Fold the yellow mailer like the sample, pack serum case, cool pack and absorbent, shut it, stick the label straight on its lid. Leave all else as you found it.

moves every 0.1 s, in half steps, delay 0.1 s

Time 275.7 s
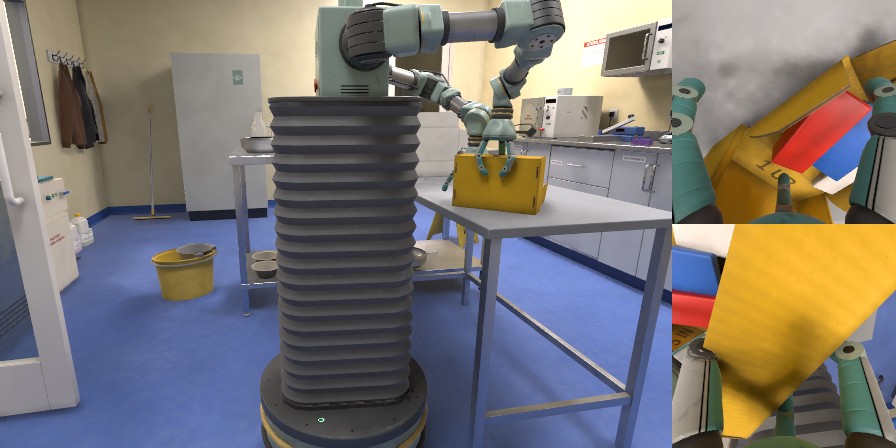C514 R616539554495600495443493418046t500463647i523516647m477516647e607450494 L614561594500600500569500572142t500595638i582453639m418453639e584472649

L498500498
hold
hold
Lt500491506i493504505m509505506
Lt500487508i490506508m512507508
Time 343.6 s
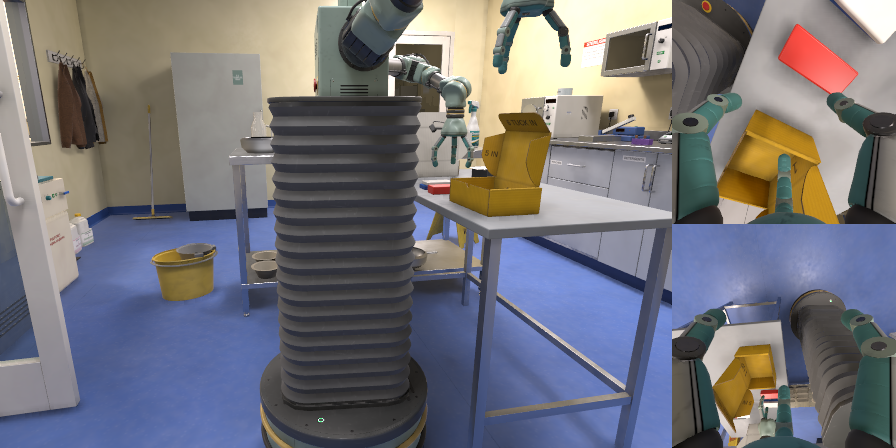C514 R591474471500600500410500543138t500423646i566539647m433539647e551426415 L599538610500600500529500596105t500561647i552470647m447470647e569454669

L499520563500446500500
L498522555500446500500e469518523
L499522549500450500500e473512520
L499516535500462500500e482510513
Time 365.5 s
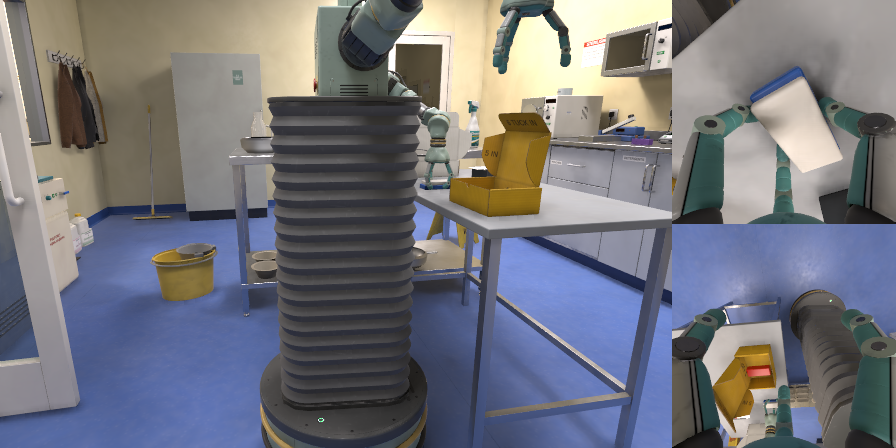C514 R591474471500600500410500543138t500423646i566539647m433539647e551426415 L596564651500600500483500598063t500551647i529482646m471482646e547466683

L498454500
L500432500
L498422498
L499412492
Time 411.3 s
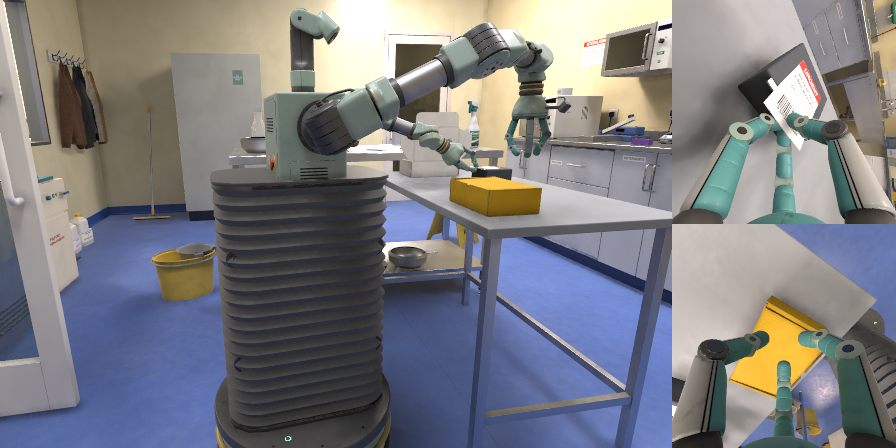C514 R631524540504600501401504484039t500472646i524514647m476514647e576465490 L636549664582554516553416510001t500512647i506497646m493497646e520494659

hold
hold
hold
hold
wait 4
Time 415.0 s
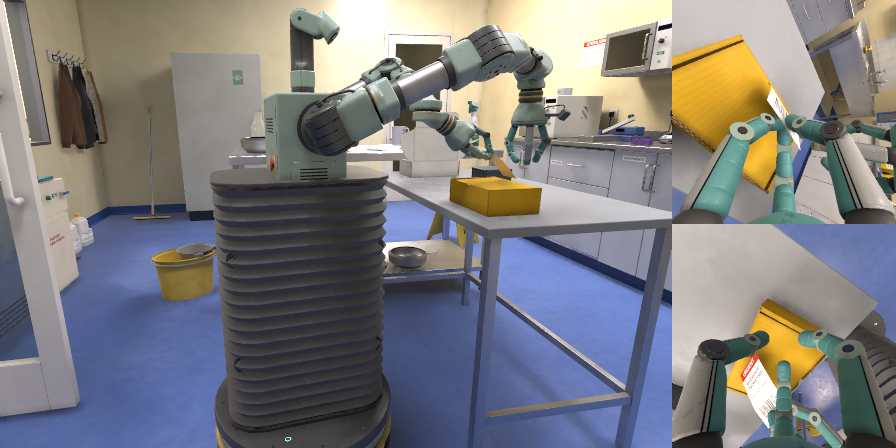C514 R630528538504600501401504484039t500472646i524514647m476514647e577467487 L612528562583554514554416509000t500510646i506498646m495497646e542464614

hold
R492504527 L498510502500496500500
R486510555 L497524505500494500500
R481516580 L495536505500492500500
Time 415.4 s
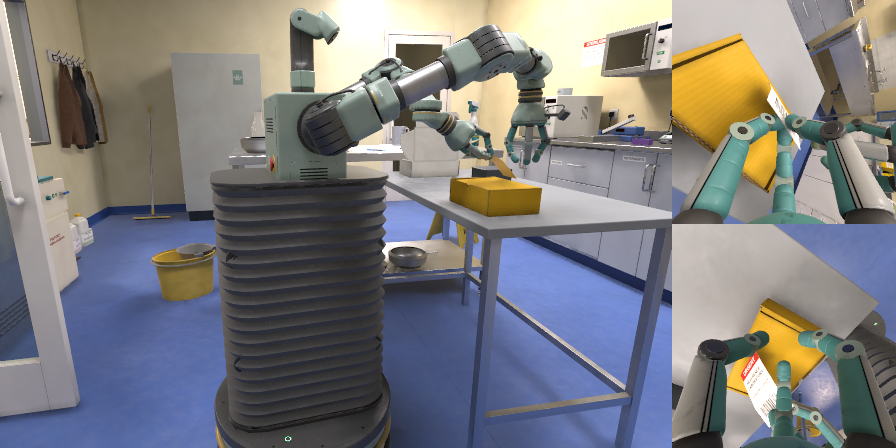C514 R630528538504600501401504484039t500472646i524514647m476514647e577467487 L612528562583555514554416509000t500510646i506498646m495497646e543464614

R479520592498498500500 L490542503
R479520594 L484542500500496500500
R477520592500498500500 L479542497
R476524586 L479538497
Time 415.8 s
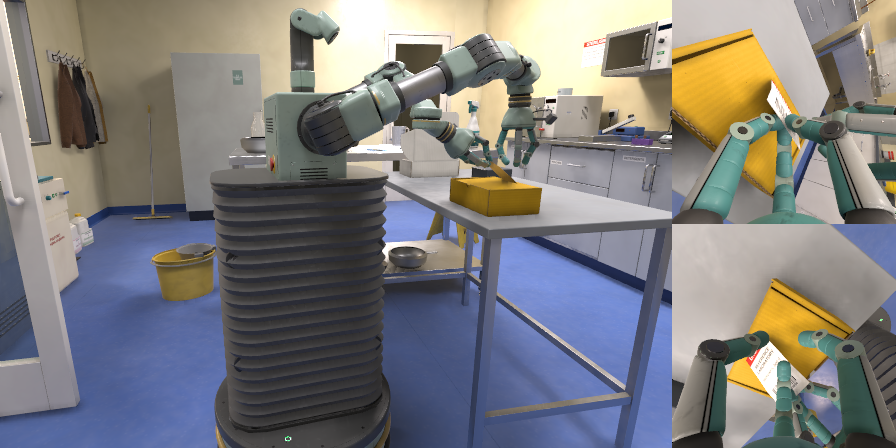C514 R628531551504600500402504483039t500472646i524514647m476514647e577470499 L611534563582555517554416511000t500510646i506498646m495497646e545468612

R475530576 L481538497
R474540554 L483538496e512518486
R472548530 L485536496e509508480
R475550512 L488526498
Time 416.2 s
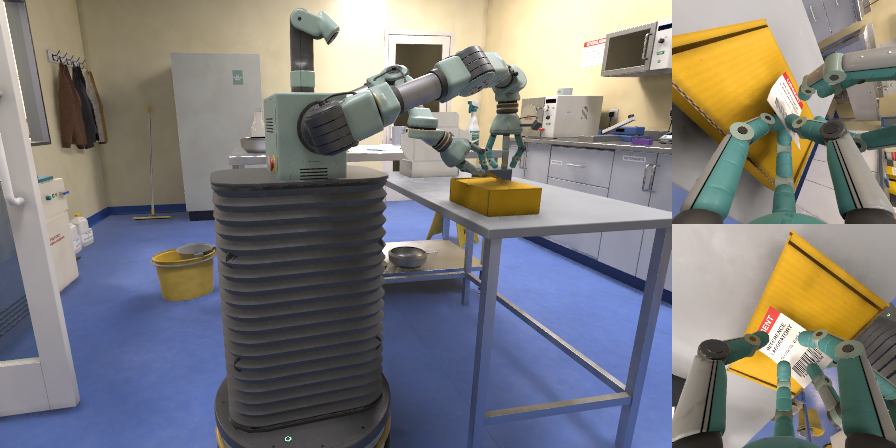C514 R625536563504600501402504483039t500472646i524514647m476514647e576474509 L608540562582555517554416511000t500510646i506498646m495497646e547471610

R482546501
R488540498
R492534497
R494524499
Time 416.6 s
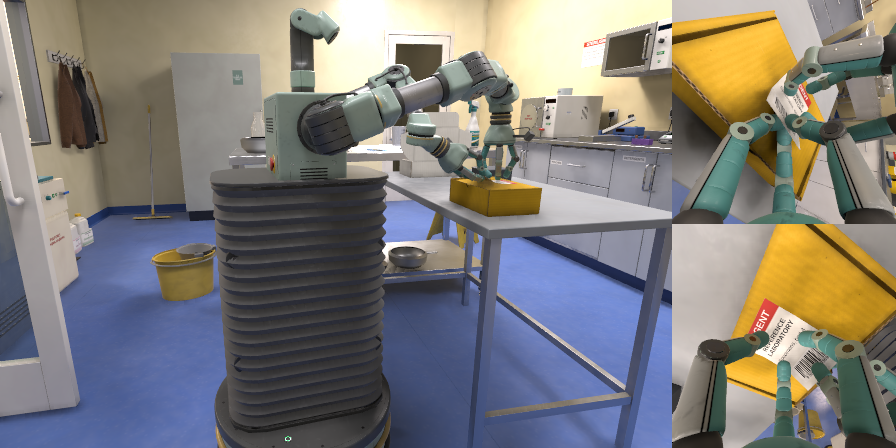C514 R622543565504600501402504482039t500472646i524514647m476514647e577477508 L607544562582555517554416511000t500510646i506498646m495497646e547471608

R496514499
Ri501500500m499500500
hold
hold
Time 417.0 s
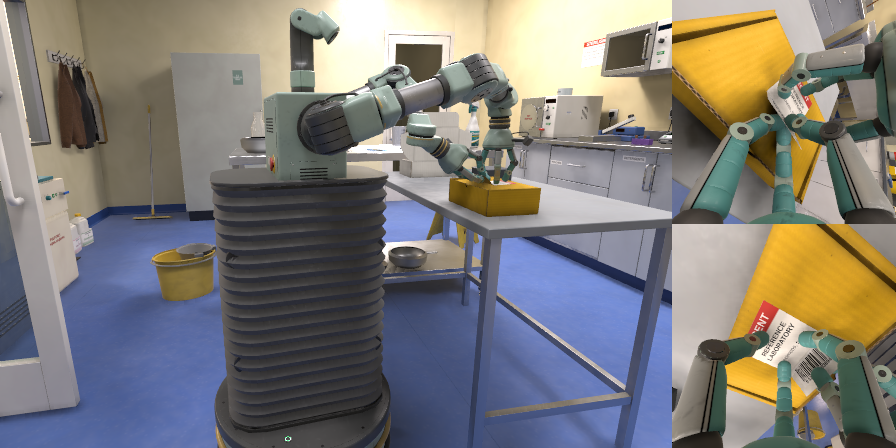C514 R621546565504600501402504483039t500472646i523514646m476514646e578478507 L607545562582555517554417511000t500509646i506497646m495497646e547471608

hold
L498498500500500500500
Rm498500501
Ri502500501
hold
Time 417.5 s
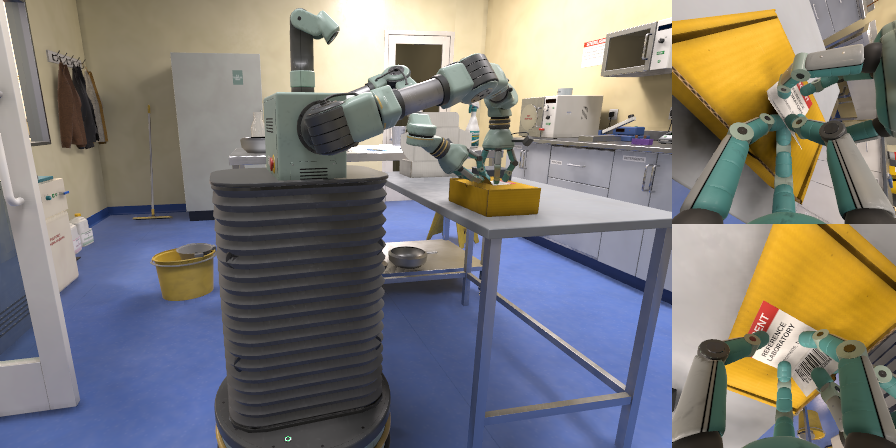C514 R621546565504600501402504483039t500472646i524514646m476514646e578478507 L607545562582555517554417511000t500509646i506497646m495497646e547471608

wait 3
Rm498499501 Lm512508492
hold
Rm497499501 Lt500495497i495504496m505504496
R498506498i503500502 Lt500499500i502500500m498500500
R498506498498498502500 Lt500502500i504499500m497499500
L498492498500500498500t500503500i505499500m496499500
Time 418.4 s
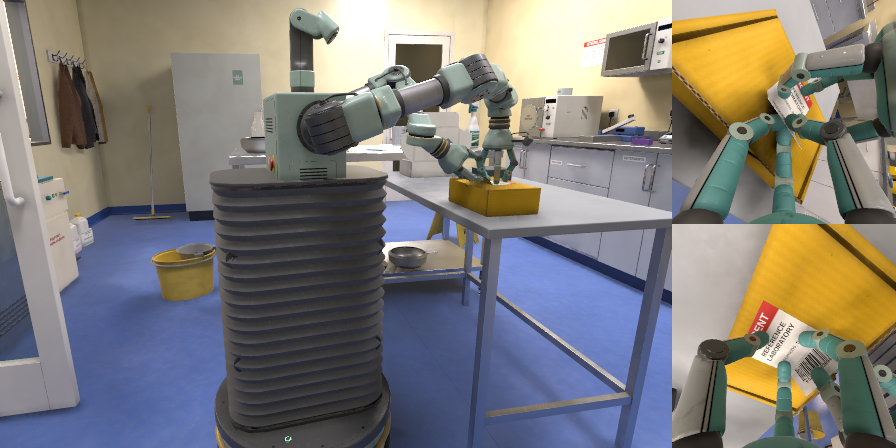C514 R621546565504600501402504483039t500472647i524514646m476514646e578478507 L607545562582555517554417511000t500510646i506497646m494496646e547471608

R500508498499500504500 L496490499t500504500i506498500m495498500
R500508498499500506500m497501502 L492488499500502500500t500507500i510495501m491496500
R500508498499500506500 L486488498499504504500t500505500i510495501m491495501
R498508498499500506500 L475490498497508510500i510496501m492496501
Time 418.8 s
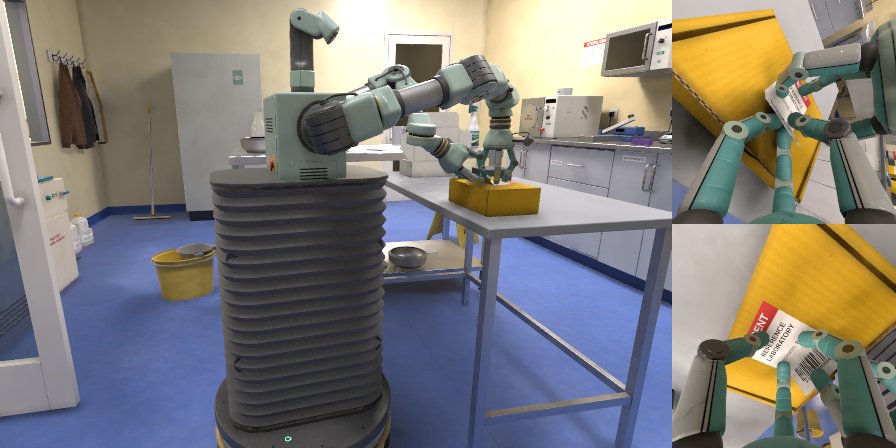C514 R621546565502600500402502482039t500472646i523514647m476513647e578478508 L607544562582555517554416511010t500515646i510493646m489493646e547471608

R498508498i504500502 L463490497498510514500i509499500m497498500
Ri504500501m499500500 L451490495498514516500i507500500m500501500
Rt500498501 L442486492499514518500i504502499m502501500
Rm501498499 L438478489498514516500i500503499
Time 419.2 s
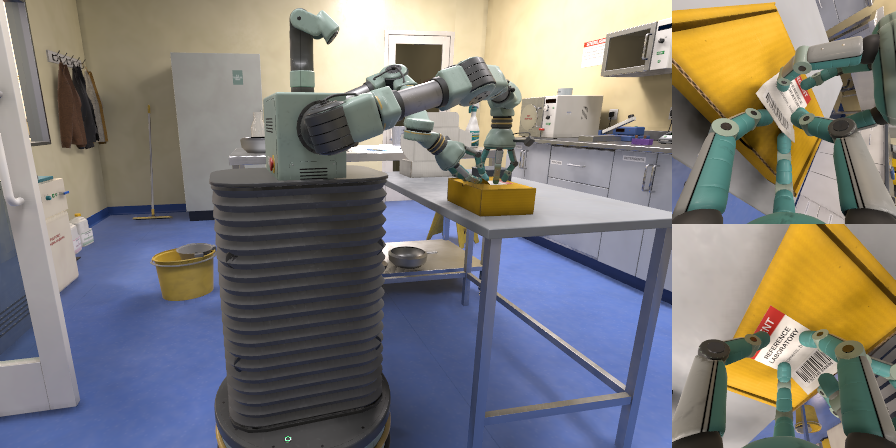C514 R621546565499600500402499482041t500473646i524515647m473516648e578479510 L604543561579560512559420509024t500518646i519488647m482490646e546470612

L442472488498510514500i496502500
Rt500497501m501498499 L448466487498510512500m501500500
Rm502499499 L458468490499508510500i496501500
Rm502500500 L473476494
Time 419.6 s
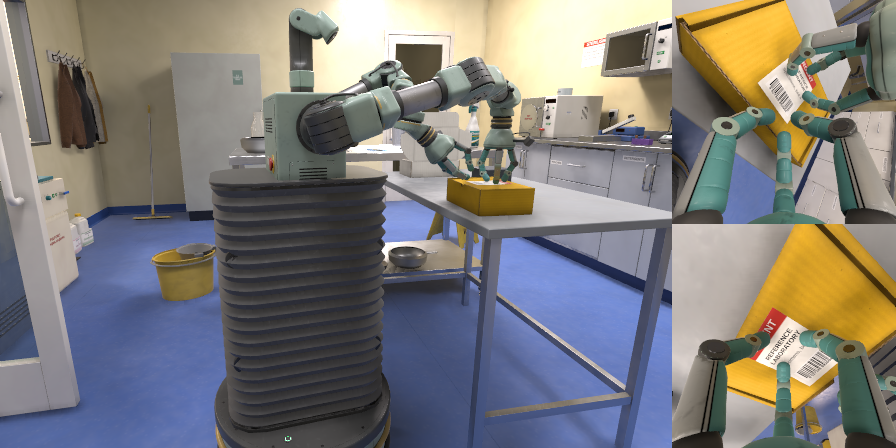C514 R621546565500600500402500482040t500473646i525515647m474514647e578479510 L594540560575566507566425506021t500518646i518491647m484491647e542466615

Rt500496502i503499500
L496494499500500502500
Ri503499500
Rt500495502i502499500
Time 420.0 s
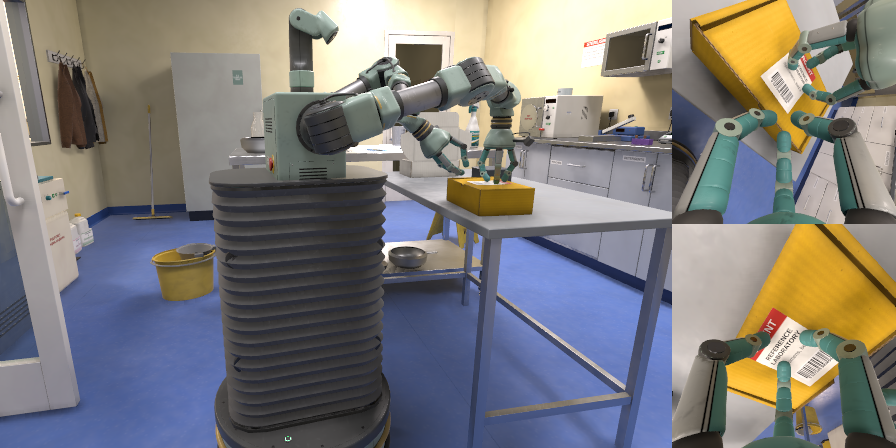C514 R621546565500600500402500482040t500474646i526514647m476514647e578479510 L591537559573568505568427504020t500518646i516491647m484491647e541463617

Rt500494502i501499500
Ri500499500
Rt500493502
Ri499500500 L500500500
Le500500500
Rt500492503i498500500
L500500500
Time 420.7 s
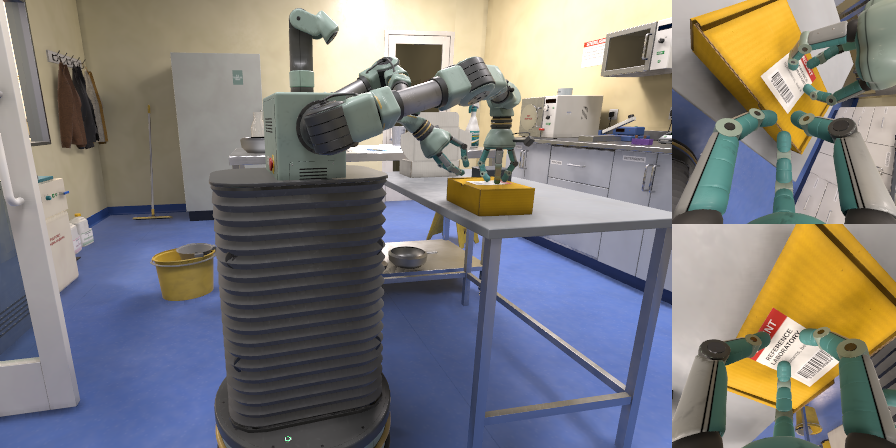C514 R621546565500600500402500482040t500474646i526513647m476514647e578479510 L591537559573568505568427505020t500518646i516491647m484491647e541463617

Ri498501500
Rt500492503
Rt500491503
R497506496
R497496496
R495484497t500491502
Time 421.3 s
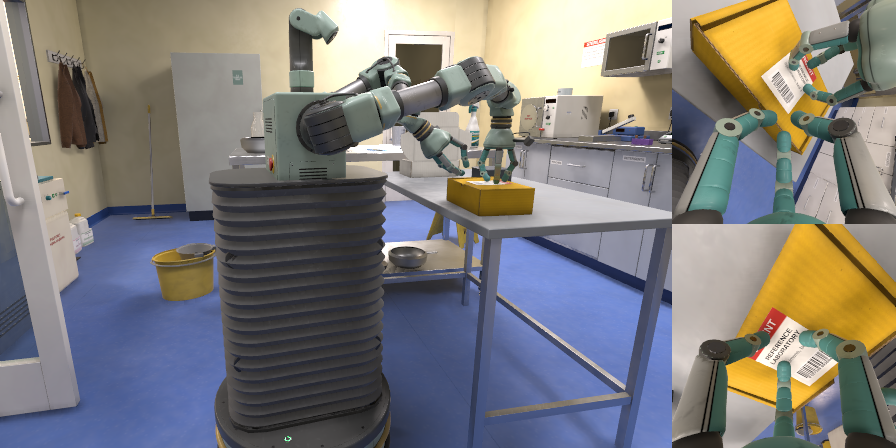C514 R621546565500600500402500482039t500473647i524514647m476514647e578479510 L591537559573568505568427505020t500518646i516491647m484491647e541463616

R473476498500506498500t500491502
R447472498501512492500
R422474495503512490500t500504499
R418484490t500507498
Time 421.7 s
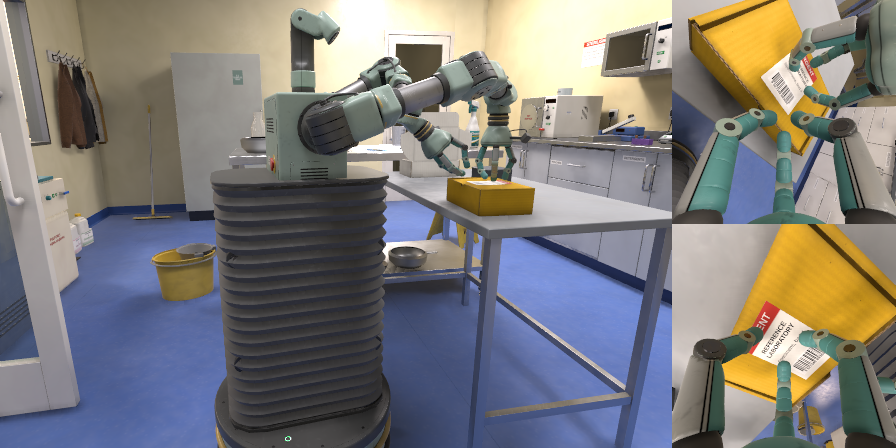C514 R618543565502600500401502485045t500464649i524514647m476514647e577476507 L592538559573568505568427505020t500518646i516491647m484491647e541463616

R434500491501504496500t500507498
R459516494500502498500
R479526497
R490528499
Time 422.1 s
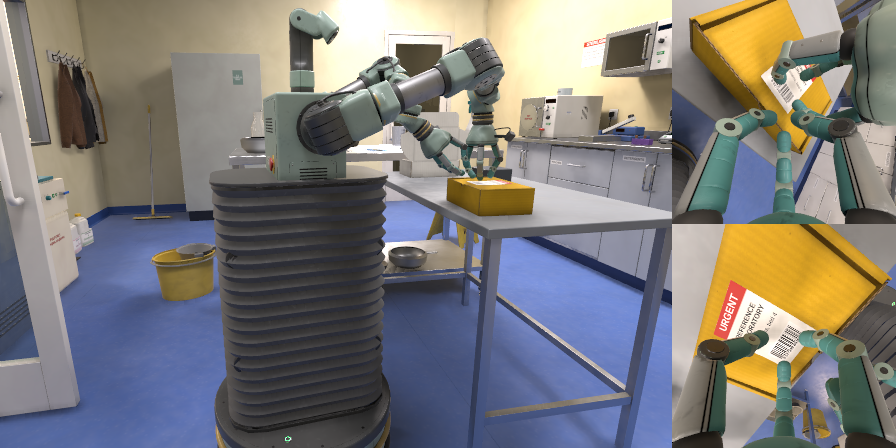C514 R608543564505600501401505488040t500472647i524514647m476514647e577471500 L591537559573568505568427504020t500518646i516491647m484491647e541463616

R496522499
R496516499
hold
R498508498
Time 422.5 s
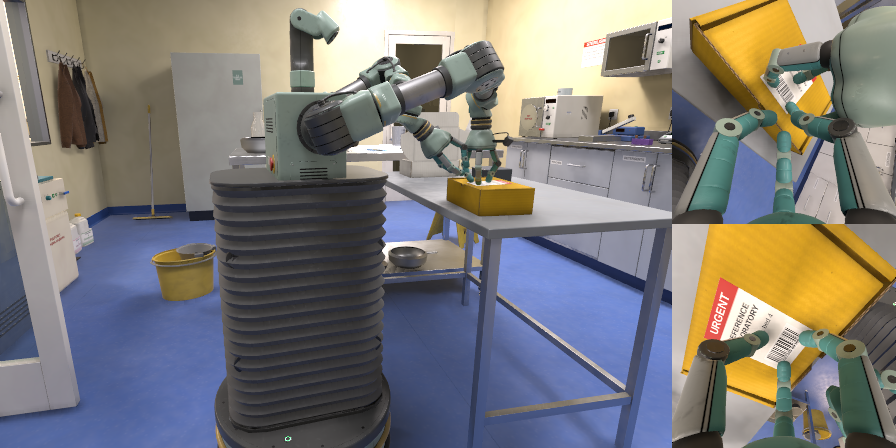C514 R608546564505600501401505488040t500472647i524514646m476513646e578472500 L591537559573568505568427505020t500518646i516491647m484491647e541463616

hold
hold
hold
R500482498t500493500i507505501m492506501 L501490532499498506500t500509500i507495500m493496500
R501454494i508506501m491506500 L503482562498498512500t500517500i515491500m485492500
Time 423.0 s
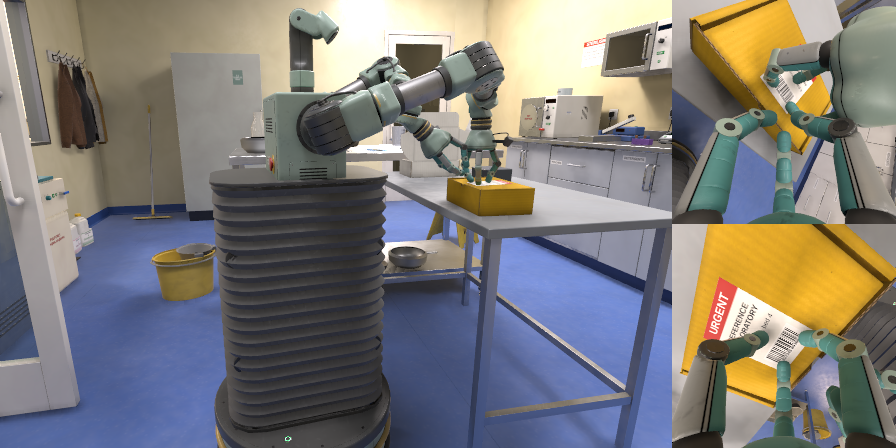C514 R608546564505600501401505488040t500472647i524514646m476513646e578472500 L591537559573568505568427504020t500518646i516491647m484491647e541463616

R511426478500500500500i509506500m490507500 L503474592497496519500t500516500m486492500
R522408458i503502500m497502500 L504472607497496521500t500513500e440496602
R537402438m500499500 L504472609497496523500t500507500
R549404420i499499500m503499500 L504472607497496523500t500502500
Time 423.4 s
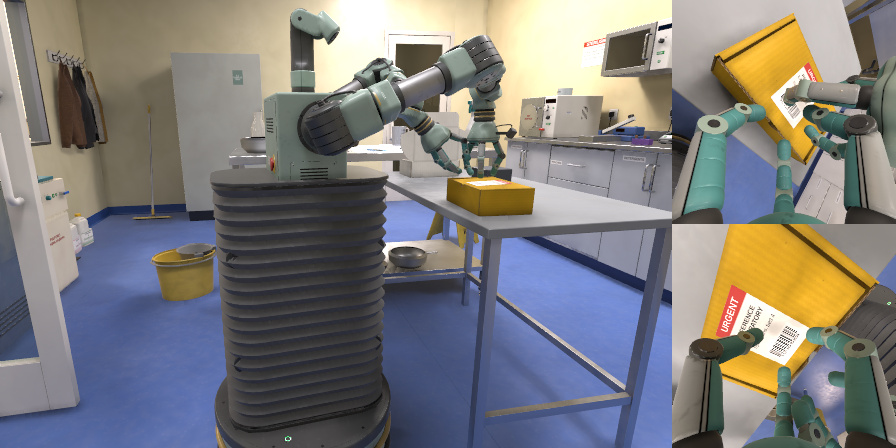C514 R609539562504600500401504489058t500465647i532519647m466519647e576468499 L592535570568573505573432506052t500535646i529483647m471483647e535462628

R560404400i499499500m516502500 L505482629498486527500
R567402389i499499500m527503501 L508486638494482527500t500495500
R561408406m508500500 L506474608494492525500
R556412415m501500500 L504472598495494523500
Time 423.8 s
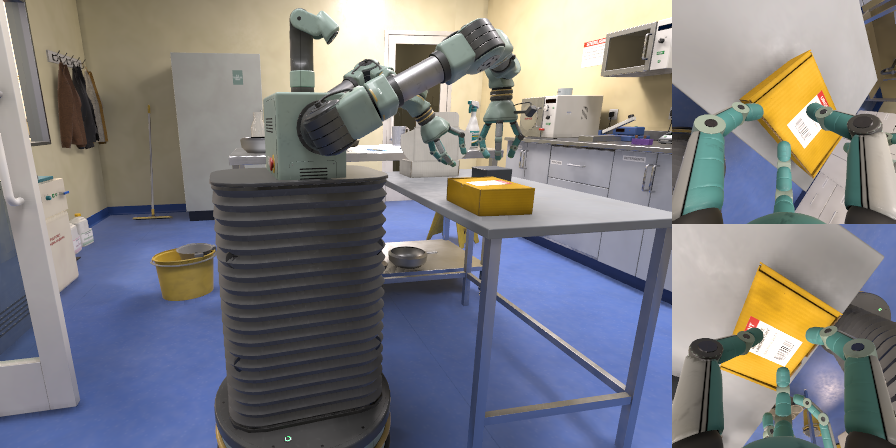C514 R617525550505600499401504489056t500465647i531518647m468518647e574462492 L593532586559581506580441507055t500537646i530482647m469482647e525462641

R539434438 L503478572
R521460463 L500486542
L498494516501500504500
R501494494
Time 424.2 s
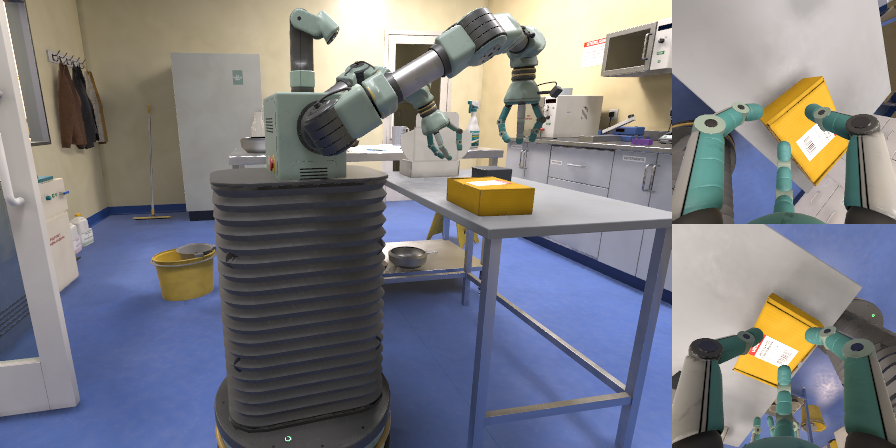C514 R625514539504600501401504488055t500465647i531518647m470518647e573458488 L593528599550586505586449510054t500535646i531482647m469482647e518463648

hold
hold
hold
hold
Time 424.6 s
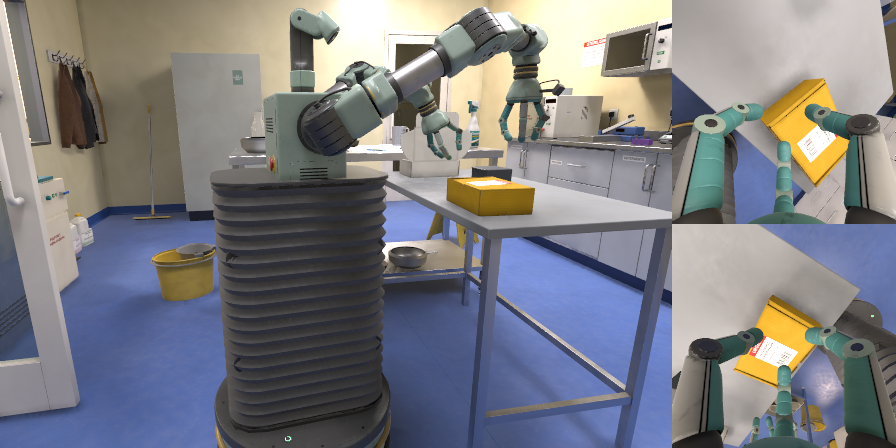C514 R625513538504600501401504488055t500465647i531518647m469518647e573458488 L593528600550587506586450510054t500535646i531482647m469482647e518463648

hold
hold
hold
hold
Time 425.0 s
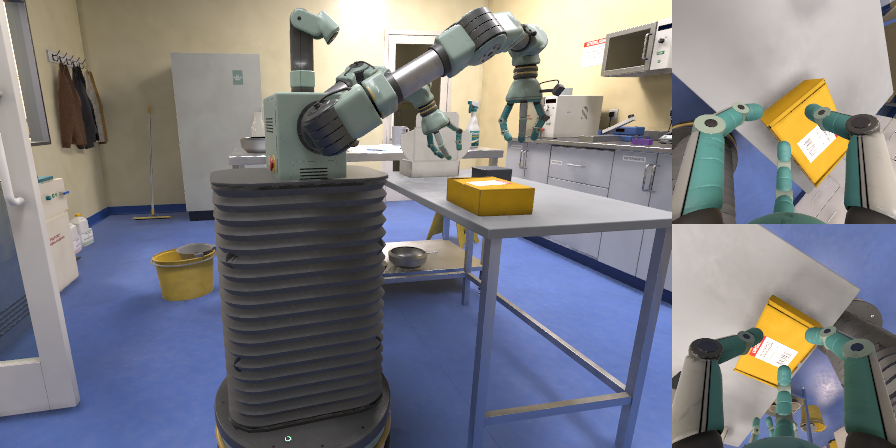C514 R625513538504600501401504488055t500465647i531518647m469518647e573458488 L593528600550587506586450510054t500535646i531482647m469482647e518463648

hold
hold
hold
hold
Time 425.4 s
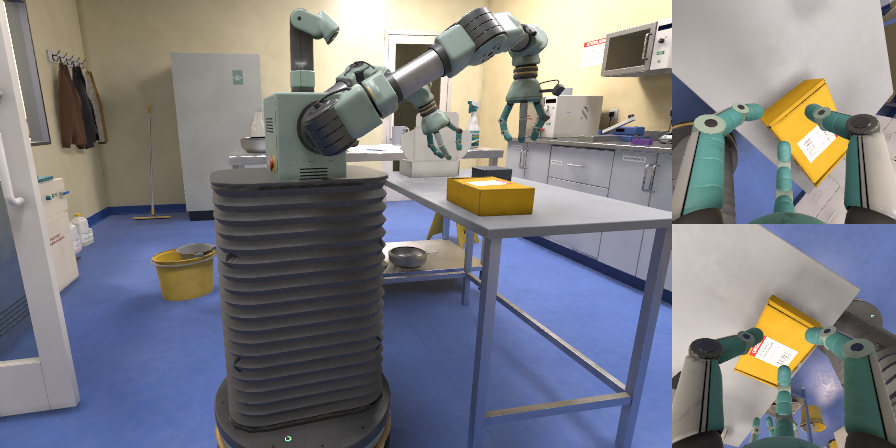C514 R625513538504600501401504488055t500465647i531518647m469518647e573458488 L593528600550587506586450510054t500535646i531482647m469482647e518463648

done
